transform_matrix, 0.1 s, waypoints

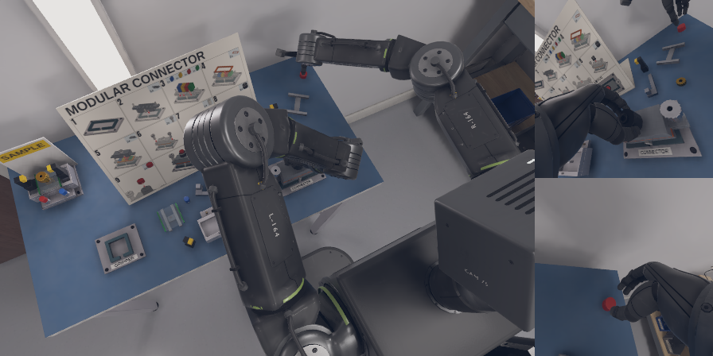R 689 -185 895, 0 0 -100, 73 -69 0, 29, tips 13 19 105, 20 60 106, 6 60 105, -8 34 55, -18 33 50. L 405 -3 942, 0 0 -100, -93 -37 0, 28, tips 18 -18 104, 20 -59 105, 4 -58 105, -8 -34 49, -18 -34 44. Base. Camera 151 244 1711, 30 -19 -94, -44 -90 4
right matrix: 0.685 0.728 0.000 0.689 0.728 -0.685 0.002 -0.185 0.001 -0.002 -1.000 0.895; gripper: 0.029; thumb: 0.013 0.019 0.105; index: 0.020 0.060 0.106; middle: 0.006 0.060 0.105; ring: -0.008 0.034 0.055; little: -0.018 0.033 0.050
left matrix: 0.368 -0.930 0.000 0.405 -0.930 -0.368 0.003 -0.003 -0.003 -0.001 -1.000 0.942; gripper: 0.028; thumb: 0.018 -0.018 0.104; index: 0.020 -0.059 0.105; middle: 0.004 -0.058 0.105; ring: -0.008 -0.034 0.049; little: -0.018 -0.034 0.044
base: 0.000 0.000 0.000

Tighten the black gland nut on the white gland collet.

right matrix: 0.682 0.732 -0.003 0.689 0.732 -0.682 0.001 -0.186 -0.002 -0.003 -1.000 0.894
left matrix: 0.166 -0.986 0.000 0.406 -0.986 -0.166 0.004 -0.003 -0.004 0.000 -1.000 0.940; gripper: 0.013; thumb: 0.012 -0.038 0.099; index: 0.019 -0.050 0.103; middle: 0.005 -0.051 0.102; ring: -0.008 -0.034 0.050; little: -0.018 -0.034 0.043
base: 0.000 -0.001 0.001
